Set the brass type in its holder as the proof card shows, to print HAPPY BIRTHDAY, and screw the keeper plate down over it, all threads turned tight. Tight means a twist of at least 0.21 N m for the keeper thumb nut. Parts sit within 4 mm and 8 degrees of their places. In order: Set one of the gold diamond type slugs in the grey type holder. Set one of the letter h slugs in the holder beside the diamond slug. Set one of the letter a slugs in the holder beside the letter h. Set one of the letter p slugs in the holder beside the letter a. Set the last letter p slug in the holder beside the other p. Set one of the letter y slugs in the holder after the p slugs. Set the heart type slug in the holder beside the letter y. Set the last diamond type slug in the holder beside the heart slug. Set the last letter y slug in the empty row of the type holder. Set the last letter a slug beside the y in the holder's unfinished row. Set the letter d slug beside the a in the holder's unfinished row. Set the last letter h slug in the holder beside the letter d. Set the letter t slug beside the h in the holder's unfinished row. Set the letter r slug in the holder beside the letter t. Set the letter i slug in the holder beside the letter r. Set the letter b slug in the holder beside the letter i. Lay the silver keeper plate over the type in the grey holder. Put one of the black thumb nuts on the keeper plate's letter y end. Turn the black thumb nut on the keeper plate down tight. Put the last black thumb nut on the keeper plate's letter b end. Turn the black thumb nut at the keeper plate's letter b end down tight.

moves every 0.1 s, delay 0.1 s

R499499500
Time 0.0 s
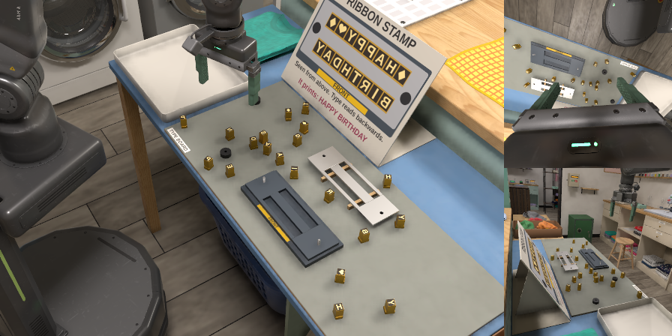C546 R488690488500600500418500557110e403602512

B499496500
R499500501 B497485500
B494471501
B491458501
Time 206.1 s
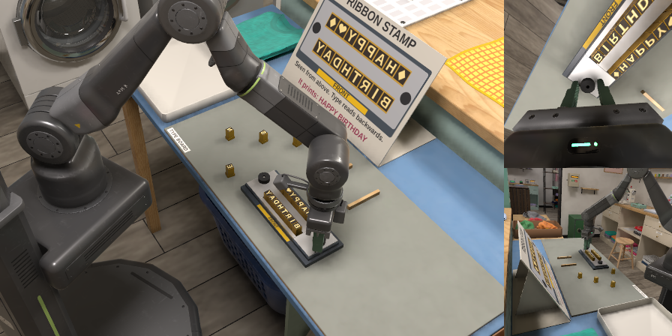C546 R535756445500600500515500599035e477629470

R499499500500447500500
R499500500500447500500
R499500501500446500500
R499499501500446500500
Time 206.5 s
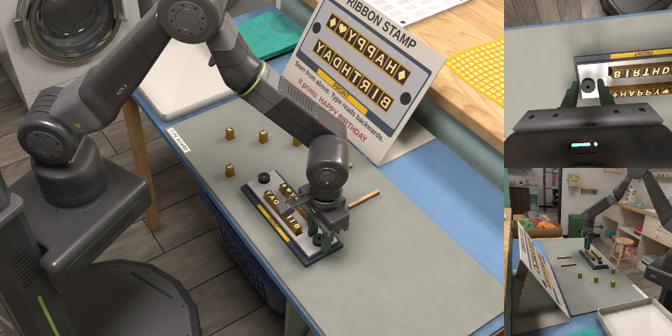C546 R535756445500600500439500579035e477629470

R499499500500446500500
R499499500500446500500
R499499500500447500500
R499499500500447500500
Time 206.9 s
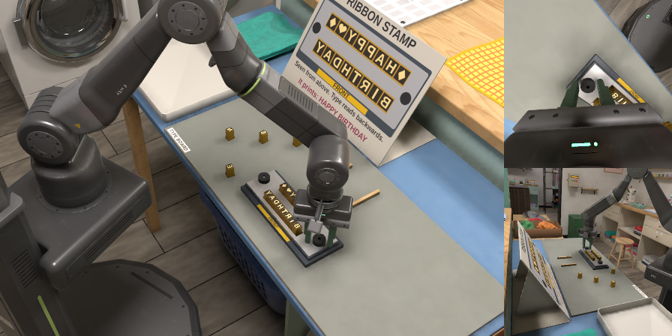C546 R535756445500600500401500510035e477629470

R499499500500450500500
R499500501500468500500
hold
hold
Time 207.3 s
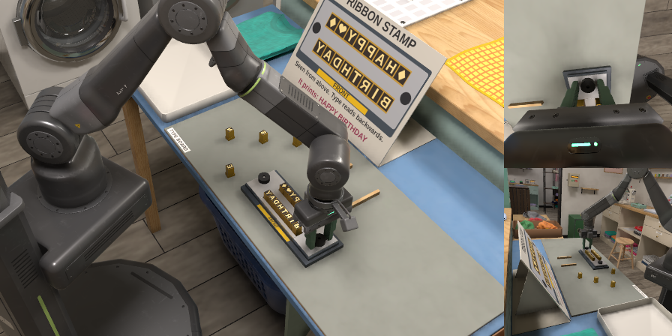C546 R535756445499600500415500447035e477629470

R499499500500500499465
hold
hold
hold
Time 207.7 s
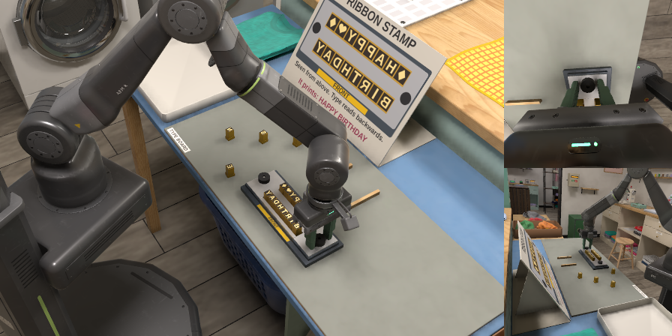C546 R535756445500600500416500445035e477629470

hold
hold
R499499500500504500500
R499499500500523500500
R499499500500542500500
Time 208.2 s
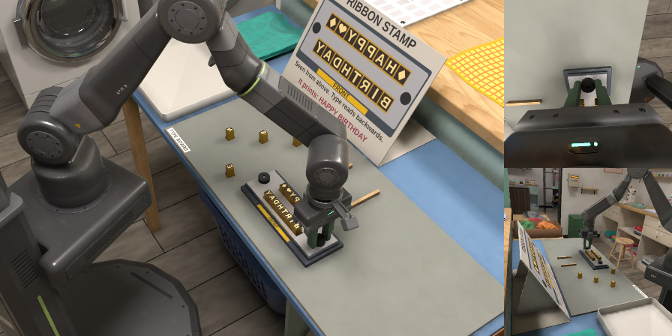C546 R535756445500600500415500447027e477629470

R499499500500551500500
R499499500500554500500
R499499500500554500500
R499499500500554500500
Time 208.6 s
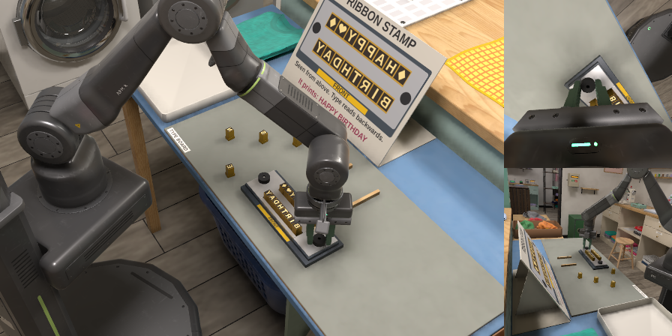C546 R535756445500600500401500515027e477629470

R499499500500554500500
R499499500500554500500
R499499500500553500500
R498499500500553500500
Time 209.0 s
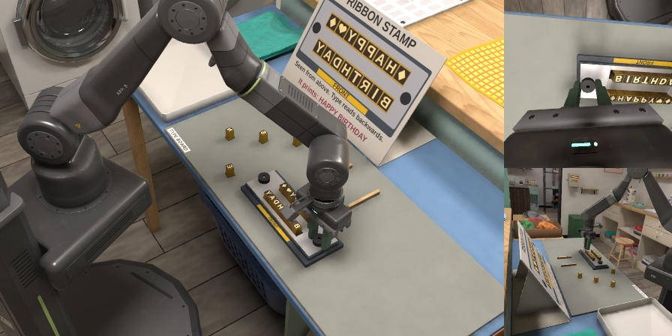C546 R535756445500600500443500582027e477629470

R498499500500554500500
R498499500500554500500
R498499500500554500500
R498499501500554500500
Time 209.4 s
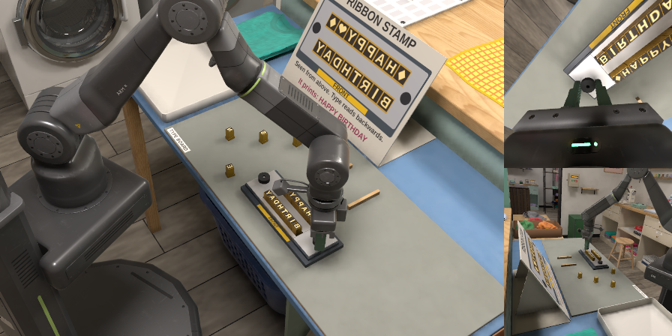C546 R535756445500600500519500598027e477629470

R498499501500554500500
R498499501500554500500
R499499501500553500500
R499499501500553500500
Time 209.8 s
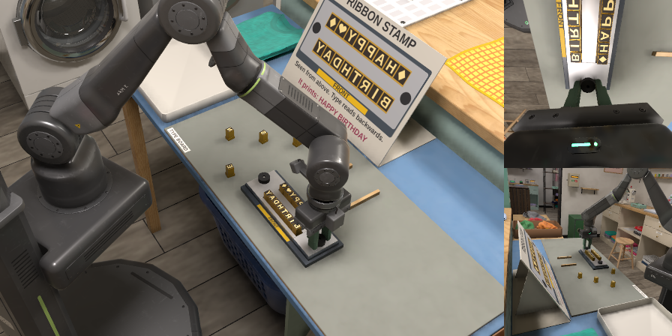C546 R535756445500600500584500554027e477629470

R499499501500554500500
R499499501500554500500
R499499501500554500500
R499499501500554500500
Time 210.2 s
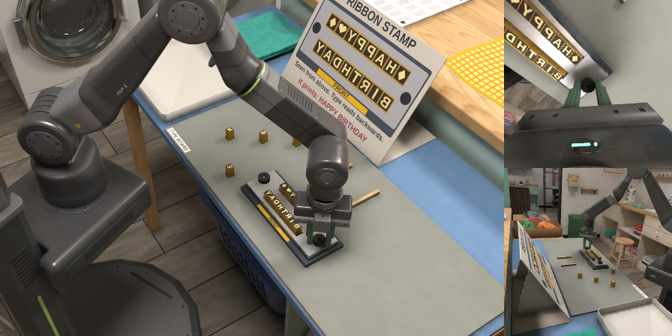C546 R535756445500600500597500477027e477629470

R499499501500554500500
R499499501500553500500
R500499501500553500500
R500499501500550500500
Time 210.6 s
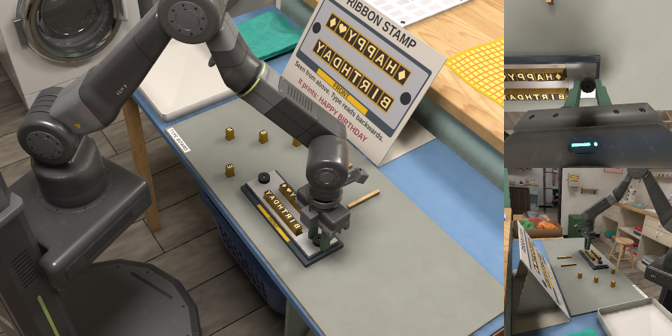C546 R534756445500600500551500414027e477629470

R500499501500532500500
hold
hold
R500499501500500500500
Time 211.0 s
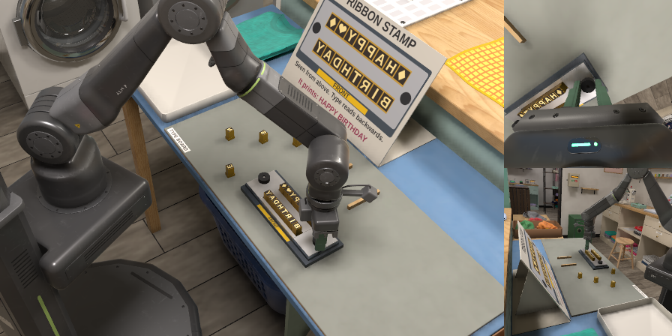C546 R534756445500600500505500400027e477629470

hold
hold
R500499501500499500510
R500499501500499500508
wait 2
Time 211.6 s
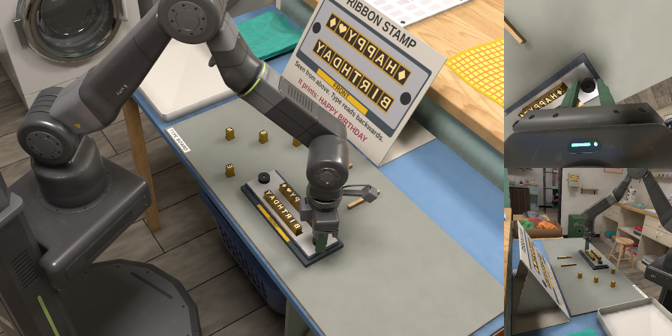C546 R535756445500600500505500400037e477629470

R499500500500496500500
R499500500500478500500
R499499500500458500500
R499499500500448500500
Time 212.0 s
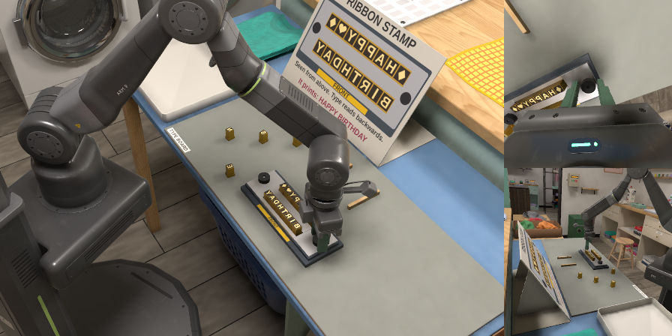C546 R535756445500600500527500404035e477629470

R499499500500446500500
R499499500500446500500
R499499500500446500500
R499499500500446500500
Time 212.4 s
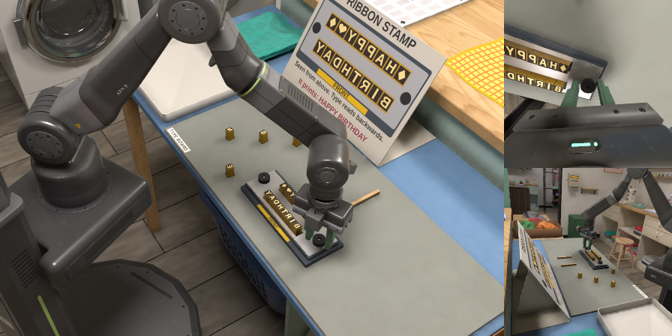C546 R535756445500600500588500453035e477629470

R499499500500447500500
R499499500500447500500
R499500500500446500500
R499500500500446500500
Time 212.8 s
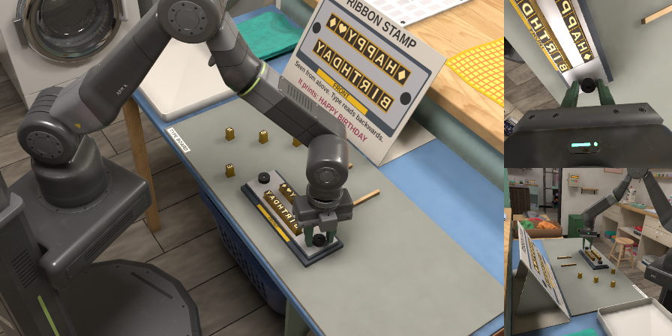C546 R535756445500600500595500531035e477629470

R499499500500446500500
R500499501500446500500
R499499501500447500500
R499500500500447501500
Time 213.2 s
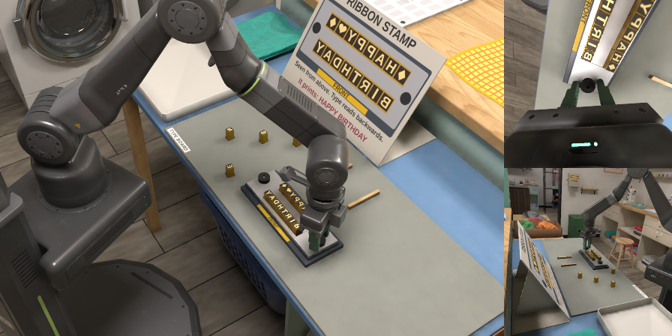C546 R535756445500600500543500590035e477629470

R499499500500446500500
R500499500500446500500
R499499500500447500500
R499500500500447500500
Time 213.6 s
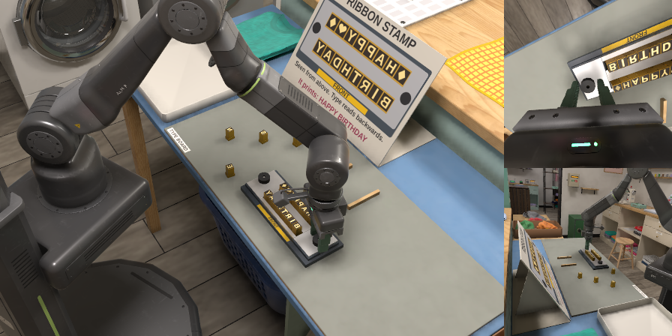C546 R535756445500600500465500594035e477629470

R499499501500446500500
R499499501500446500500
R499499500500446500500
R499500500500446500500
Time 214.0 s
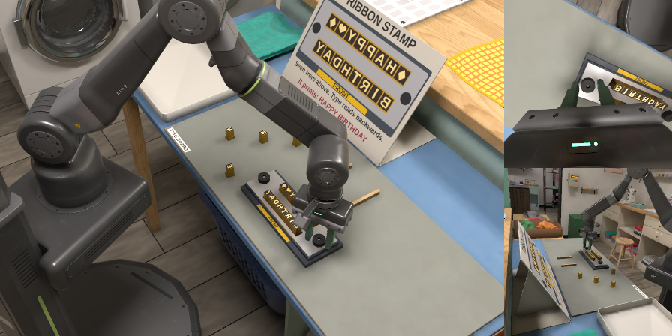C546 R535756445500600500408500540035e477629470

R499499500500447500500
R499499500500447500500
R499499500500450499500
R499500500500468499500
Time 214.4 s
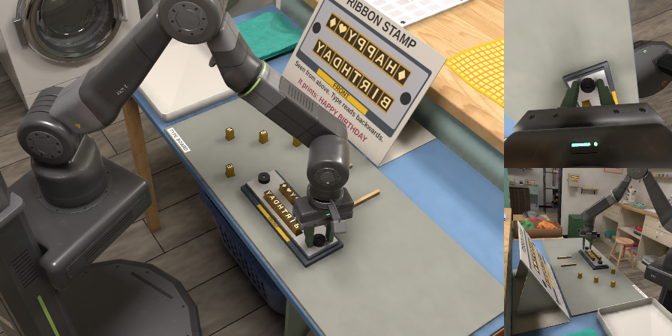C546 R535756445500600500407500462035e477629470

hold
hold
R500499501500500500465
hold
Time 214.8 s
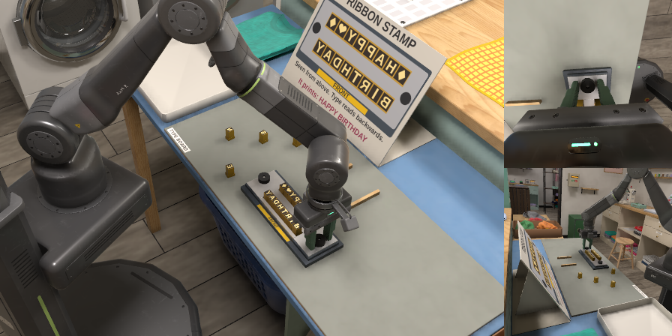C546 R535756445500600500416500446035e477629470

hold
hold
hold
hold
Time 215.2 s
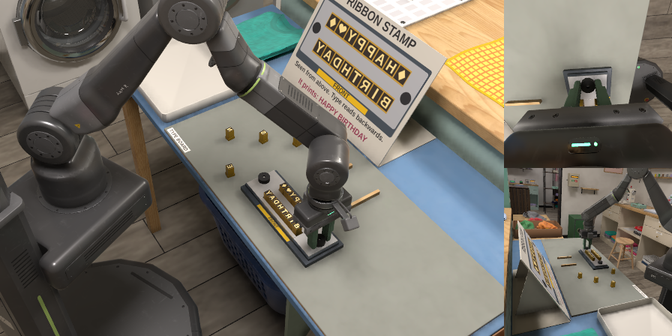C546 R535756445500600500416500445026e477629470

R499499500500504500500
R499499500500523500500
R499499500500542500500
R499499500500551500500
R499499500500554500500
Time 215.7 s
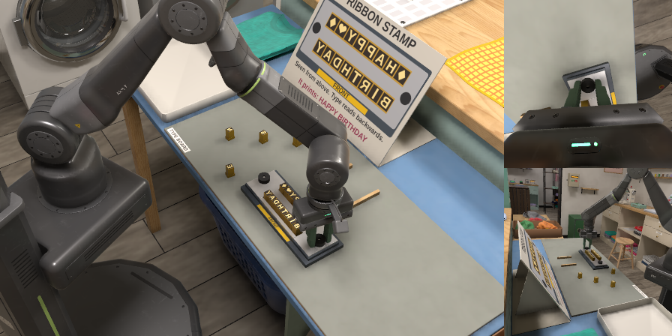C546 R535756445500600500403500475026e477629470

R499499500500554500500
R499499500500554500500
R499499500500554500500
R499499500500554500500
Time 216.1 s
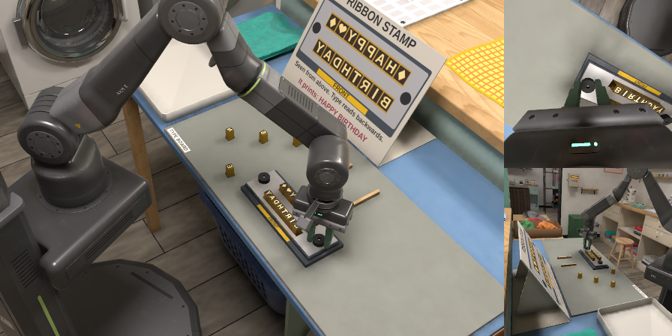C546 R535756445500600500415500553026e477629470

R499499500500553500500
R499499500500553500500
R499499500500554500500
R499499501500554500500
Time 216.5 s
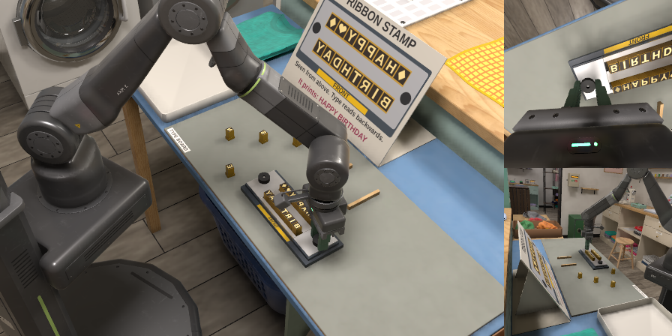C546 R535756445500600500479500598026e477629470

R499499501500554500500
R499499501500554500500
R499499500500554500500
R499499501500554500500
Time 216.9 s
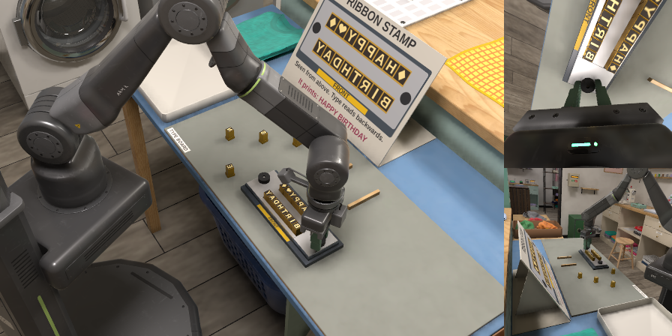C546 R535756445500600500556500583026e477629470

R499499501500553500500
R499499501500553500500
R499499501500554500500
R499499501500554500500
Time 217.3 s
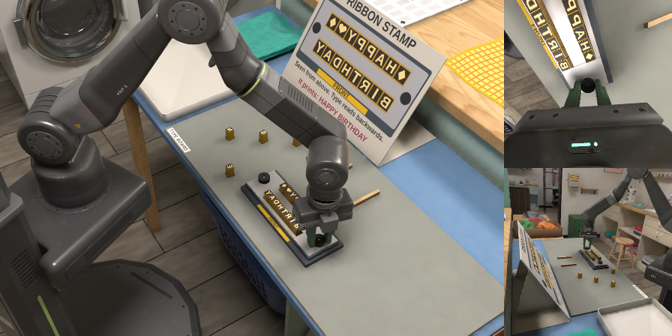C546 R535756445500600500598500517026e477629470

R499499501500554500500
R499499501500554500500
R499499501500554500500
R499499501500553500500
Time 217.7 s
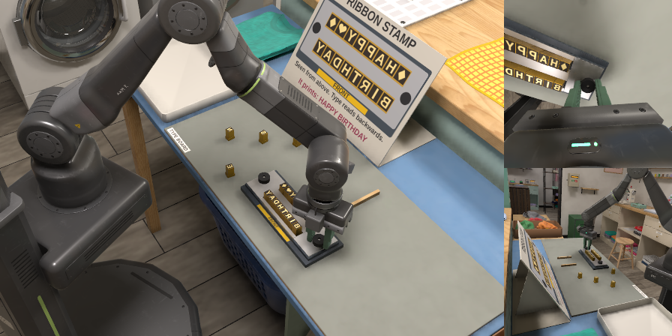C546 R535756445500600500580500441026e477629470

R499499501500553500500
R499499501500550500500
R499499501500532500500
hold
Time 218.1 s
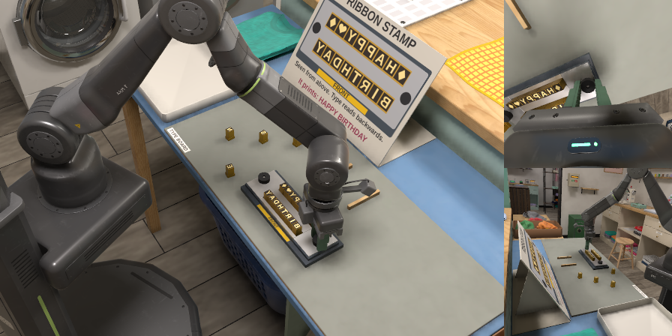C546 R535756445500600500515500401026e477629470

hold
R499499501500500500500
hold
R499499501500500500510
R499499501500500500509
hold
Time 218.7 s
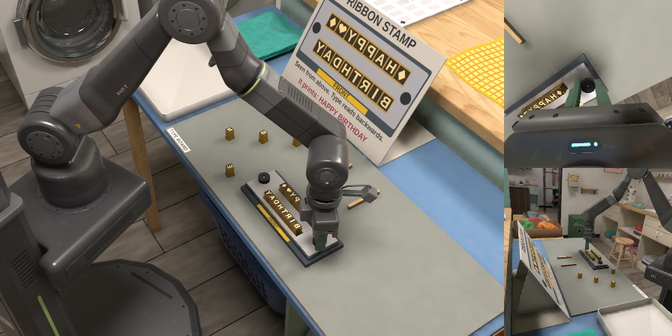C546 R535756445500600500505500400026e477629470

hold
R500499500500496500500
R500499500500477500500
R499500500500458500500
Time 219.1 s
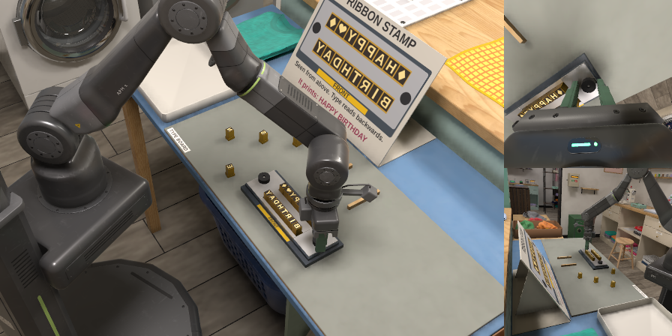C546 R535756445500600500507500400035e477629470

R499500500500450500500
R499499500500448500500
R499499500500447500500
R499499500500448500500
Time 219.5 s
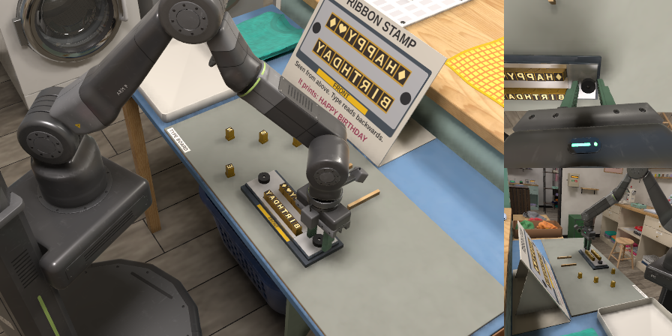C546 R535756445500600500569500428035e477629470

R499499500500448500500
R499499500500448500500
R499499500500448500500
R499500500500447501500
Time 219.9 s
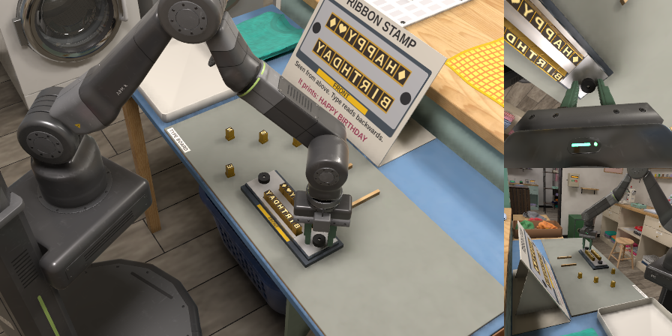C546 R535756445500600500600500497035e477629470

R499500500500447501500
R500499501500448500500
R499499501500448500500
R499499500500448500500
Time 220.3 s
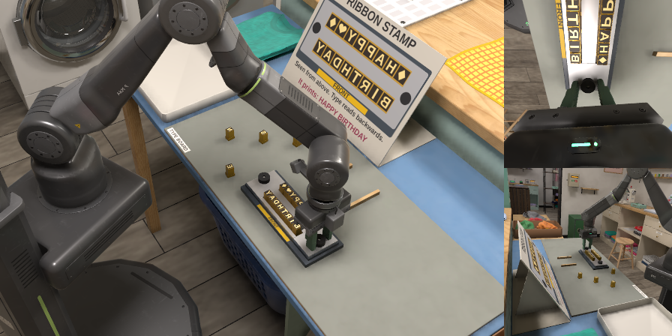C546 R535756445500600500572500569035e477629470

R499499500500448500500
R499499500500448500500
R499500500500447500500
R499500500500447500500
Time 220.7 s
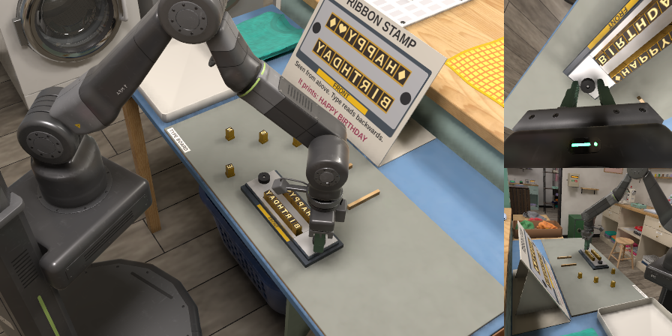C546 R535756445500600500503500600035e477629470

R500499500500448500500
R499499501500448500500
R499499501500448500500
R499499500500448500500
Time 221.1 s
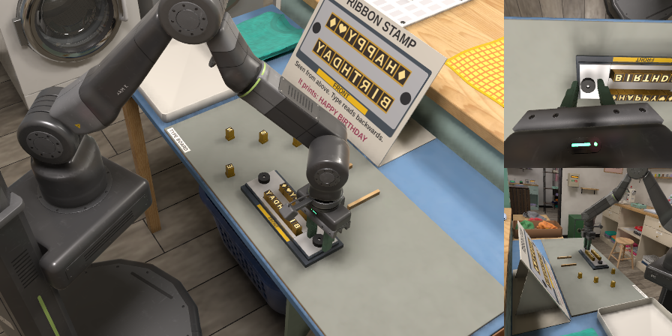C546 R535756445500600500431500572035e477629470

R500499500500448500500
R499500500500451500500
R499500500500469500500
R499499500500489500500
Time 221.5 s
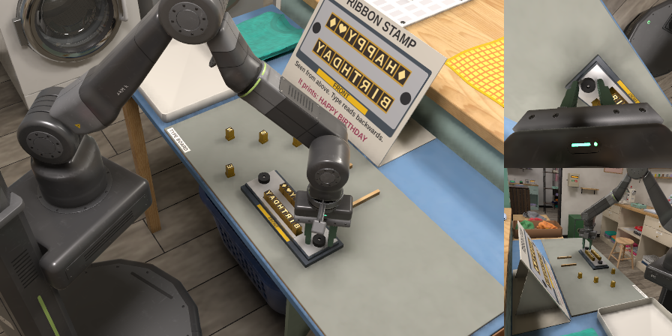C546 R535756445500600500400500504035e477629470

hold
R499499501500500500465
hold
hold
hold
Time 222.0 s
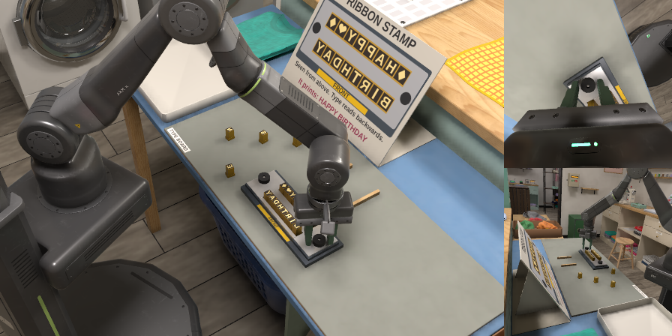C546 R535756445500600500400500494035e477629470

hold
hold
R499499500500504499500
R499499500500523499500
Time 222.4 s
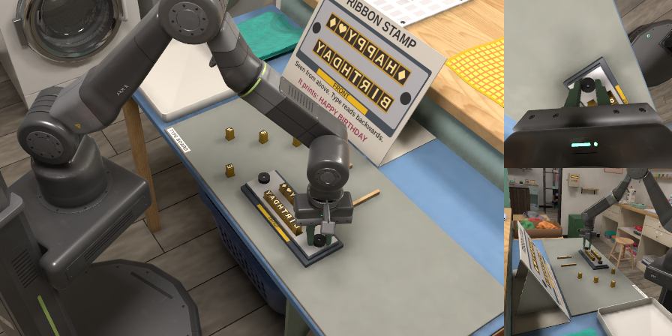C546 R535756445500600500400500495026e477629470

R499500500500543500500
R499500500500553500500
R499499500500555500500
R499500500500555500500
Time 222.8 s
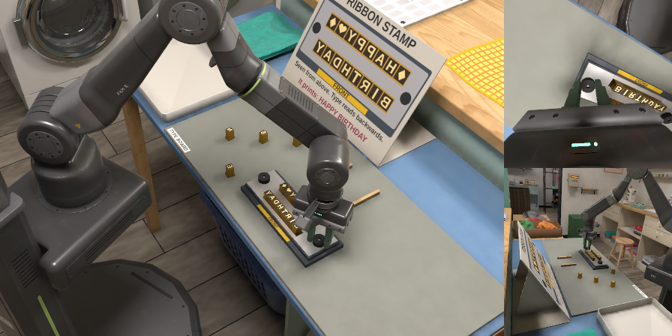C546 R535756445500600500417500555026e477629470

R499500500500554500500
R499500500500554500500
R498500500500555500500
R498500500500555500500
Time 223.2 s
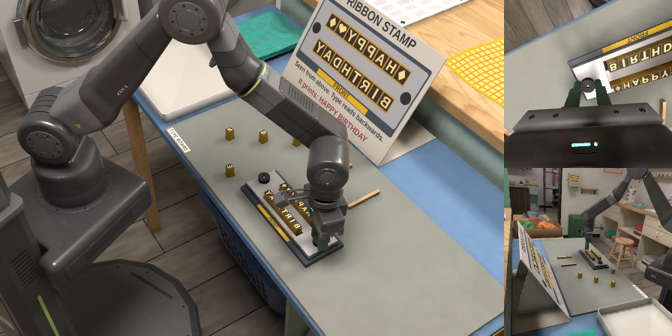C546 R535756445500600500483500599026e477629470

R498499500500555500500
R498500501500555500500
R498500501500555500500
R498500501500554500500
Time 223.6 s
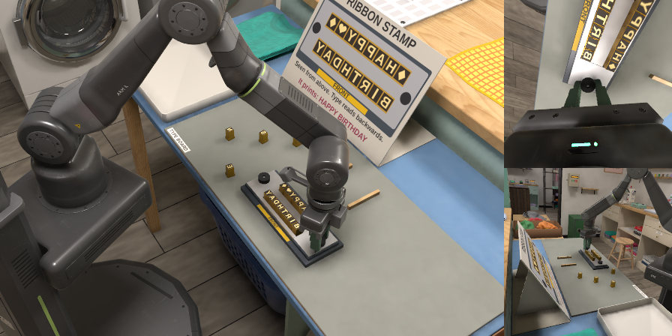C546 R535756445500600500561500579026e477629470

R499500501500554500500
R499500501500555500500
R499500501500554500500
R499500501500547500500
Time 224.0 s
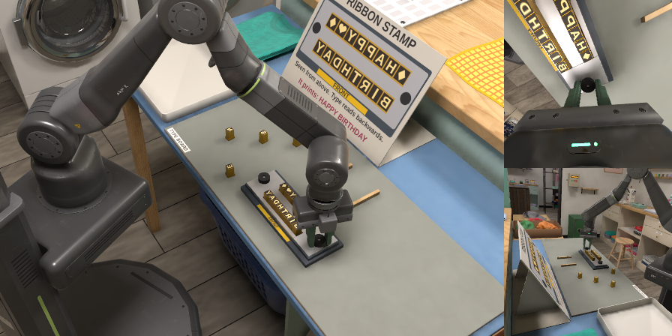C546 R535756445500600500600500510026e477629470

R499500501500541500500
R499500501500538500500
R499499500500537500500
R499499500500537500500
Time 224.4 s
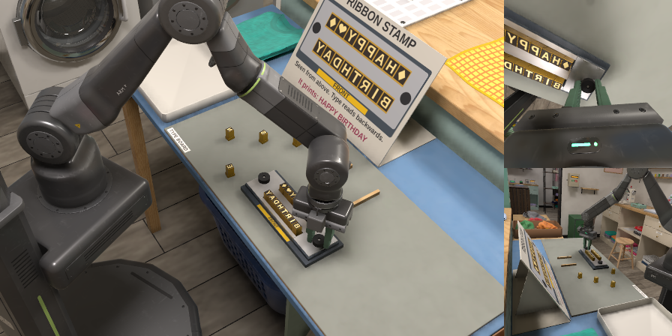C546 R535756445500600500587500451025e477629470

R499499501500536500500
R499499501500523500500
R499499500500509500500
hold
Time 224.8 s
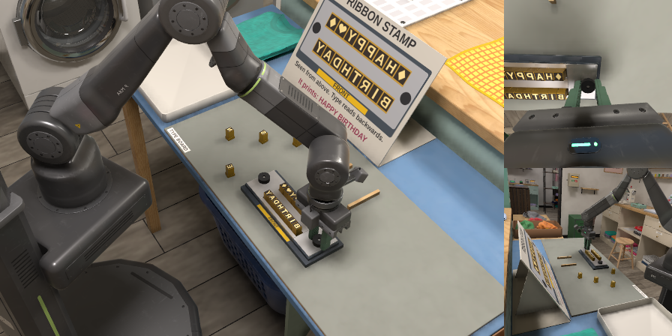C546 R535756445500600500562500421025e477629470

hold
R499499500500501500513
hold
hold
hold
